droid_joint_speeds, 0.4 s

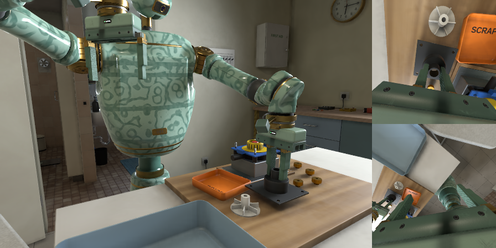R joints 116 45 -92 112 -112 119 -113, 414 -190 337, 0 0 -100, -64 -77 0, 110. L joints 66 21 -60 69 98 -118 -9, 558 165 86, -2 -1 -100, -100 -3 2, 27. Torso joints 378. Base. Camera 946 -285 309, -88 44 -17, 45 89 -2

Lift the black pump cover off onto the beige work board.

[0.00, 0.00, 0.00, -0.01, 0.00, 0.00, -0.01, 0.00, -0.06, -0.04, 0.00, -0.10, -0.13, 0.13, -0.12, 0.84, 0.000, 0.000, 0.000, 0.000]
